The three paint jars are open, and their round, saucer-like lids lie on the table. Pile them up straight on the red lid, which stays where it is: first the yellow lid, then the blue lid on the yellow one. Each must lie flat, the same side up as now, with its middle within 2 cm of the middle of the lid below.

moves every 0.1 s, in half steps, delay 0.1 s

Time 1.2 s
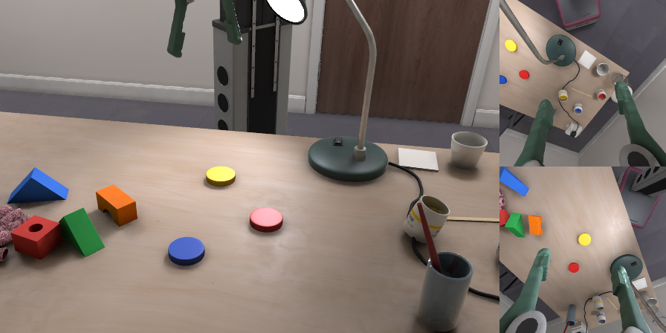C531 R484571464500600500580500560100e434502500 L583542475500600500580500560100e590501533

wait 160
R512528497492506496486
R524560493487512492475
R523580492486516490500
R521588491483516489500
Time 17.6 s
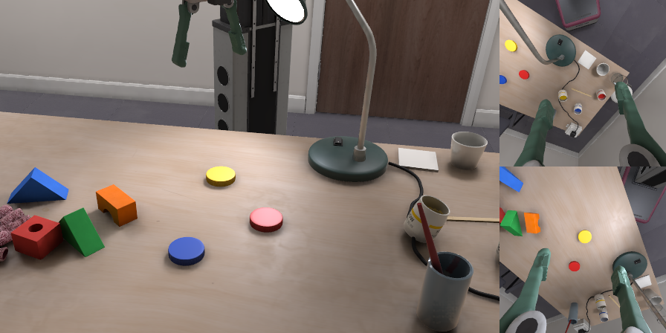C531 R486577463503600495583500556100e433518500 L584542475500600500580500560100e590501533

R514586496482516490500
R507576500485514491500
R503544501489510495500
hold
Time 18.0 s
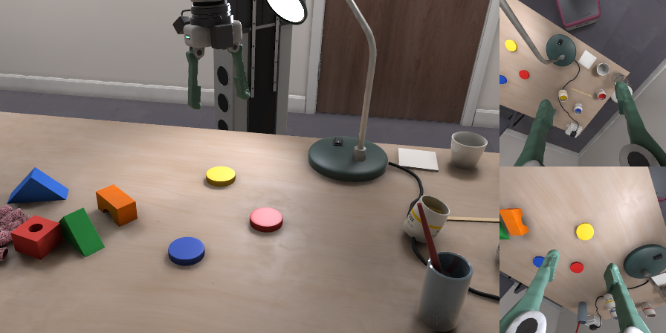C531 R489595461509598484589499546075e439551511 L583542475500600500580500560100e590501533

R498502501
hold
hold
R500506500e502508499 L501506502e500508500
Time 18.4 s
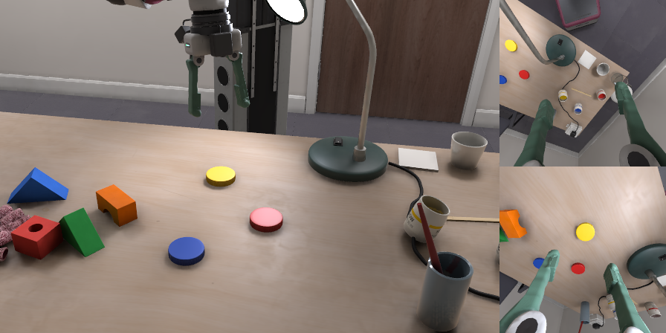C531 R489597462509598481590500544075e440554514 L583542475500600500580500560100e590501533

R500520500e502520499 L501518502e500522500
R500534500e502536499 L500534500e500536500
R502546499e505548504 L500548500e502548499
R502552499e509556506 L500554500e502556499
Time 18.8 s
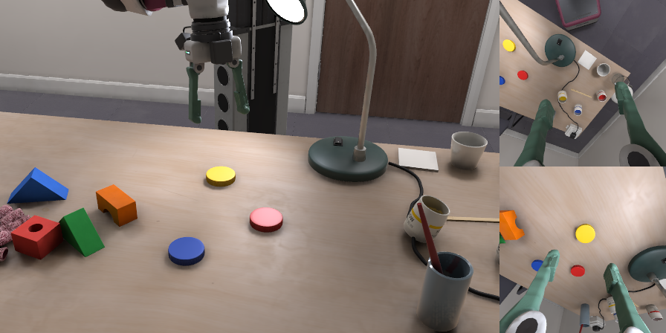C531 R489601462509598481590500545075e440559514 L583546475500600500580500560100e590505533

R500546500e504548502 L500546500e500548500
R500540500e500542500 L500540500e500542500
R499538503e499538498 L501536502e500538500
R499540503e499540498 L501538502e500540500
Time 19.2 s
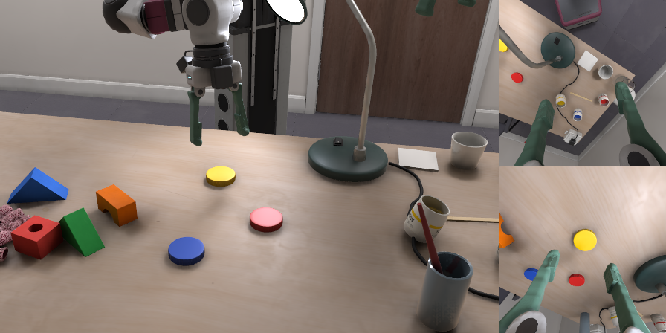C531 R489613461509598481590500545075e441572515 L583558475500600500580500560100e590518533

R500542500e500542500 L500542500e500542500
R500538500e499538498 L500538500e500538500
R500524500e492522491 L500526500e498524501
R500510500e493508493
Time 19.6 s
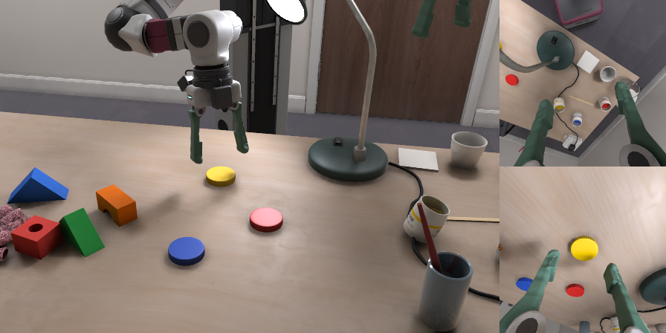C531 R489621462509598481590500545075e441579515 L583566475500600500580500560100e590525533

hold
hold
hold
hold
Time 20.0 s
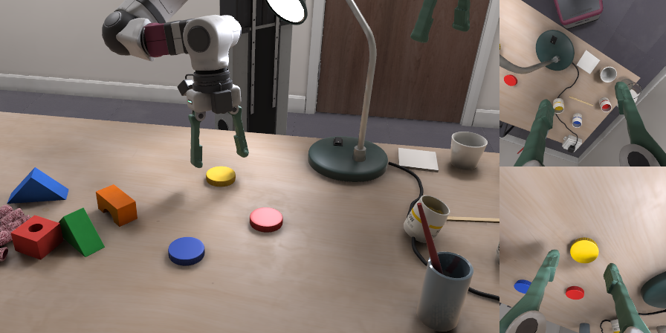C531 R489622462509598481590500545075e440580514 L583566475500600500580500560100e590526533

R500500500 L500502500
hold
R501514502
R501538502
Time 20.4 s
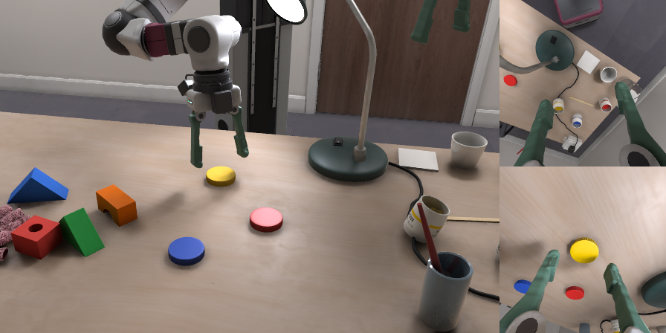C531 R489622462509598481590500545075e440580514 L583567475500600500580500560100e590526533

R501544502500500500467
R501532502
R500518500
hold
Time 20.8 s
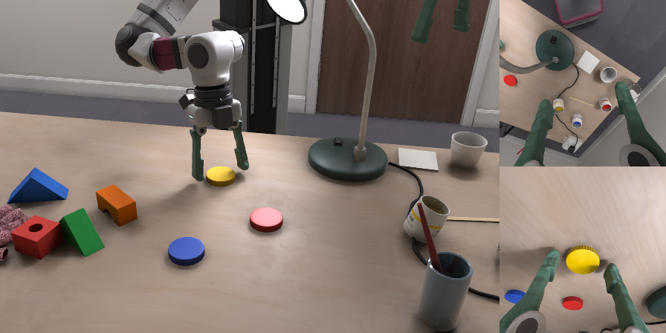C531 R490630462510598482589500545072e445588519 L583567475500600500580500560100e590526533

hold
hold
hold
hold
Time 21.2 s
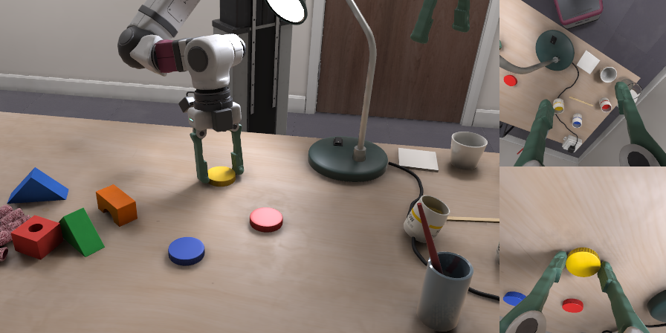C531 R489630462509598481589500545053e445588519 L583567475500600500580500560100e590526533

hold
hold
hold
hold
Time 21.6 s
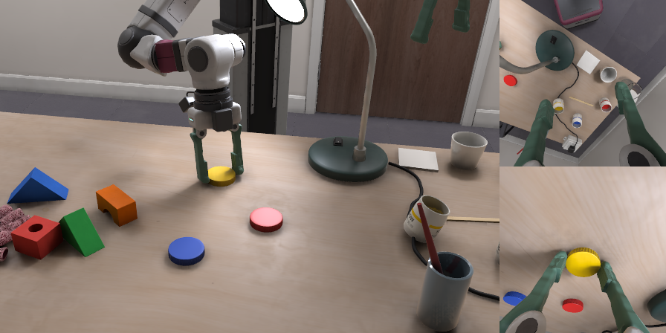C531 R489630462509598481589500545053e445588519 L583567475500600500580500560100e590526533

R501484502
R502466496
R517452475
R533446449
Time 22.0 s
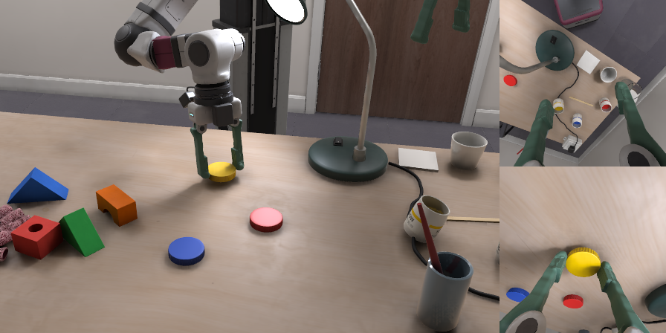C531 R490627461509598481590500545052e443586517 L583567475500600500580500560100e590526533

R547456426
R554472411
R558488409
R557498412
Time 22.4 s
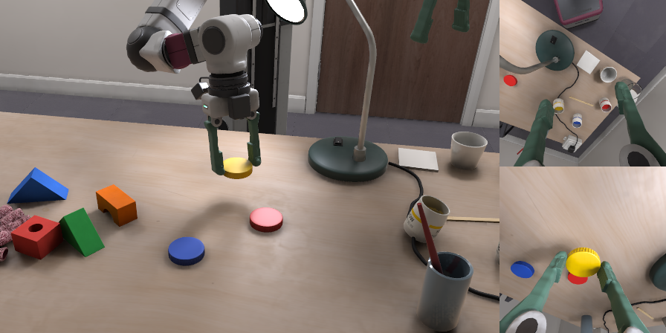C531 R500617444510598482589499545052e463585498 L583567475500600500580500560100e590526533

R549514425
R538528441
R522528468
R506520491497500502500
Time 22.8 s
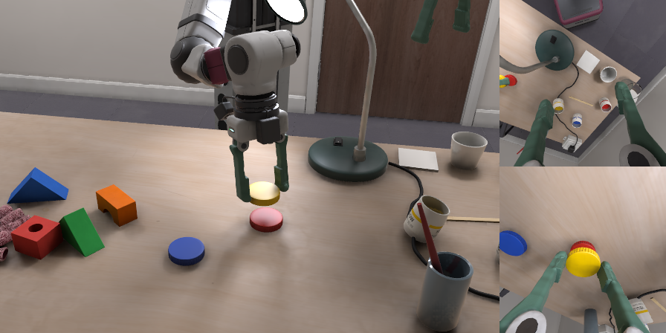C531 R509620430510598483589499545052e478586492 L584567475500600500580500560100e590526533

R498510501
R498504501
hold
hold
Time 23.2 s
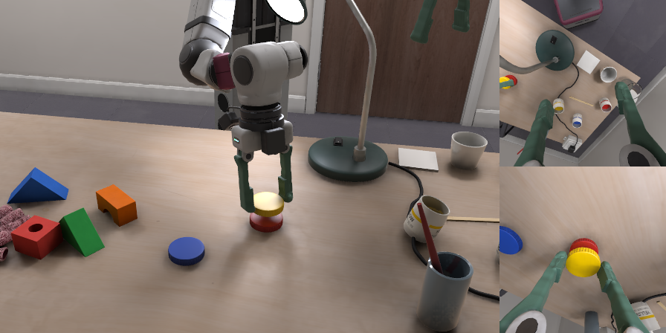C531 R510623428509598481589500545052e480587492 L583567475500600500580500560100e590526533

hold
hold
R498512501
R500524500499500498500
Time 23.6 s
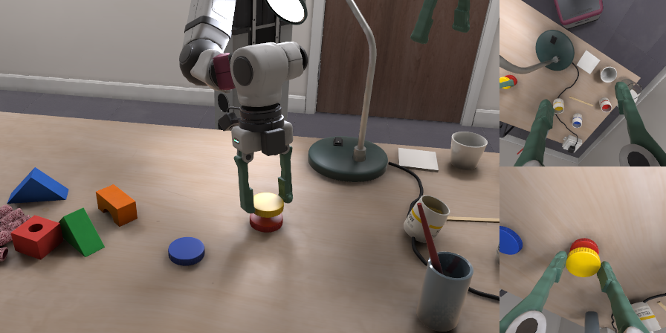C531 R510623428509598481589500545052e480587492 L583567475500600500580500560100e590526533

R500524500
R500514500500500500522
R501506502
hold
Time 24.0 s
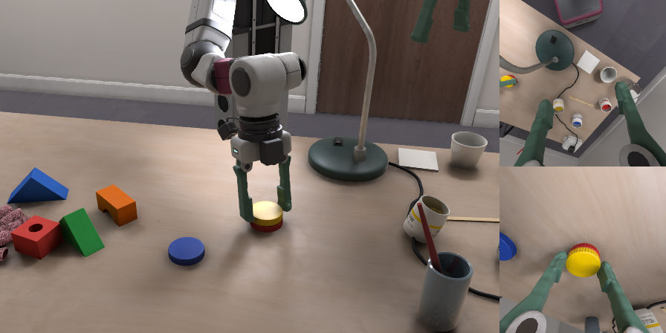C531 R509627428509598482589500545052e481588493 L583567475500600500580500560100e590526533

hold
hold
hold
hold
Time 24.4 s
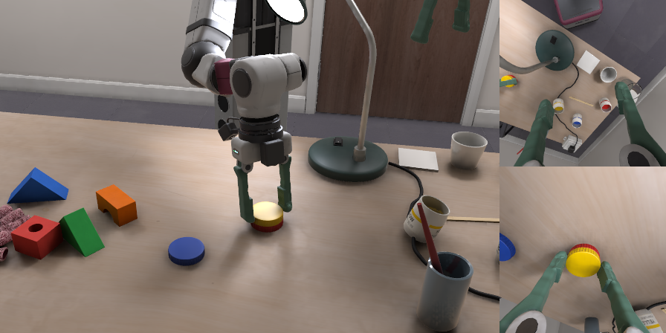C531 R510628428509598481589500545052e481588494 L583567475500600500580500560100e590526533

hold
hold
hold
hold
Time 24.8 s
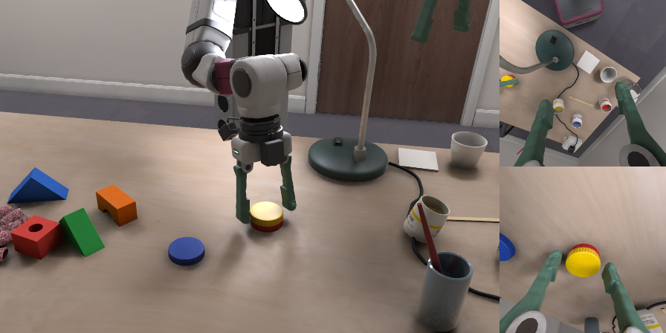C531 R510628428509598481589500545075e481588494 L583567475500600500580500560100e590526533

hold
hold
hold
hold
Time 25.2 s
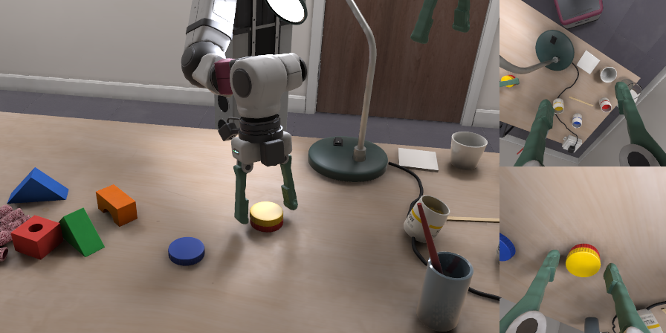C531 R510628428509598481589500545075e481588494 L583567475500600500580500560100e590526533

hold
R500480500
R495460496
R471456481
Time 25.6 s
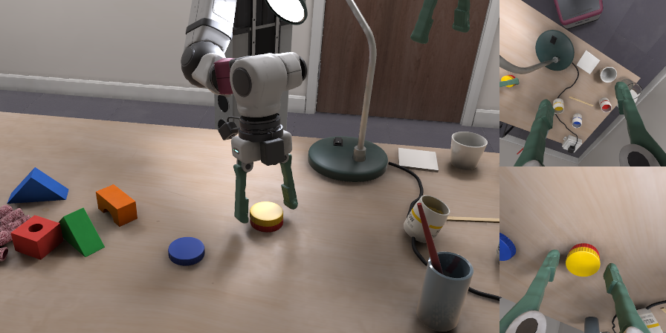C531 R510625428509598481589500545075e480587492 L583567475500600500580500560100e590526533

R447460463
R429472451
R420484445
R418494441
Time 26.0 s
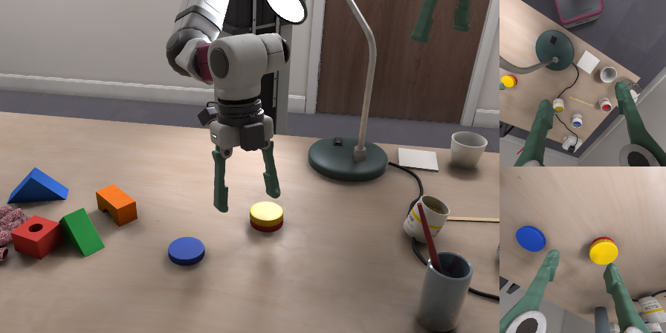C531 R497617420509598482589500545075e472577486 L583567475500600500580500560100e590526533

R419502443
R432514451
R449524462
R471522478
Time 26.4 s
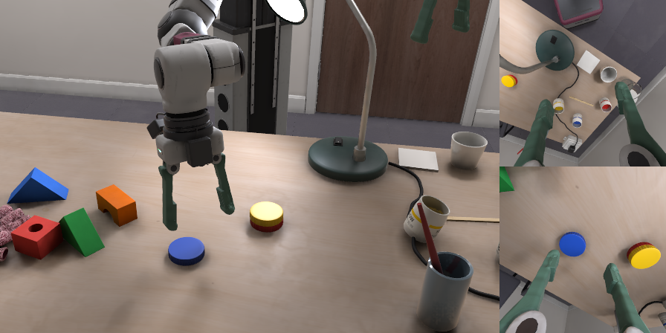C531 R481619409510598482589499545075e475567480 L583567475500600500580500560100e590526533

R491516494
hold
hold
hold
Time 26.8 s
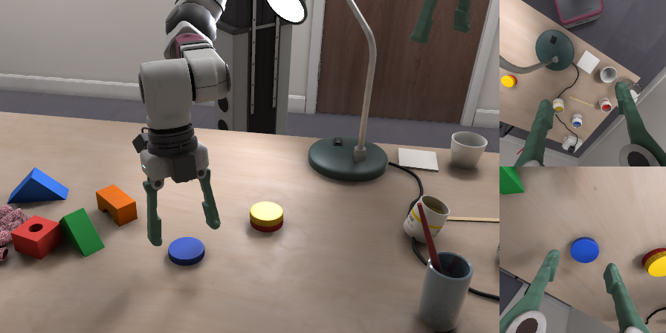C531 R479622407510598482589500545075e476567479 L583567475500600500580500560100e590526533

hold
hold
hold
R501526502
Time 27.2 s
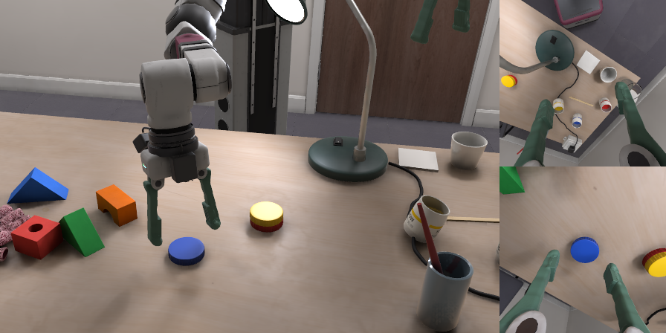C531 R479622407509598481589500545075e476567479 L583567475500600500580500560100e590526533

R502548503500500500467
R502542503
R500524500
R500510500
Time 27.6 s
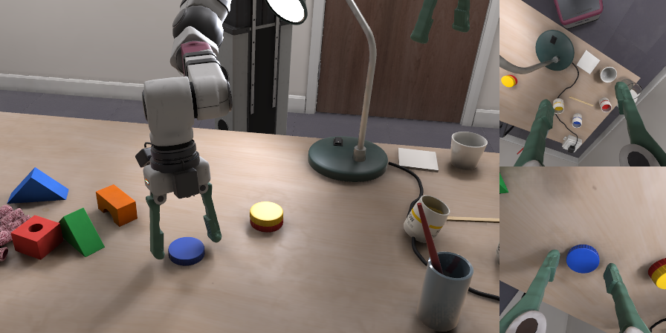C531 R479629408510598482589500545073e480568479 L583567475500600500580500560100e590526533

hold
hold
hold
hold
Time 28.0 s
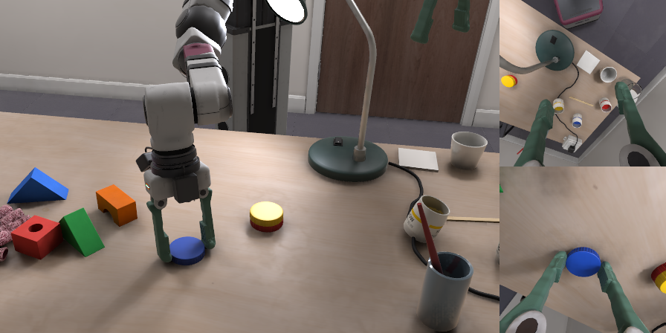C531 R479630408509598481589500545053e481568479 L583567475500600500580500560100e590526533

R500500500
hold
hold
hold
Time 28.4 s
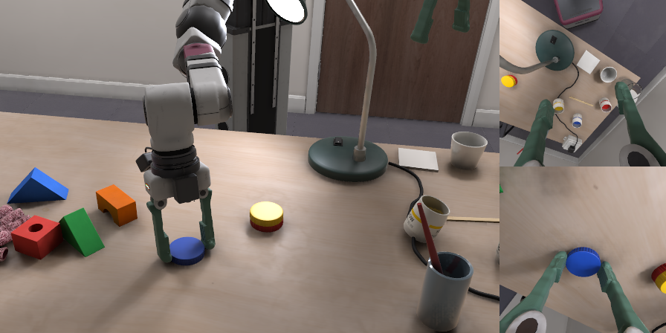C531 R479630408509598481589500545053e481568479 L583567475500600500580500560100e590526533

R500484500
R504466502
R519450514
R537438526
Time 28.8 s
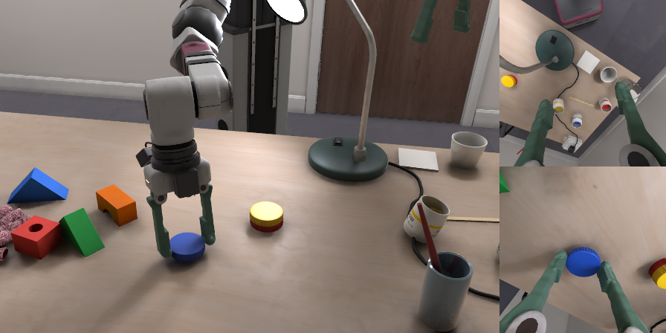C531 R479627408509598481589500545053e478569480 L583567475500600500580500560100e590526533

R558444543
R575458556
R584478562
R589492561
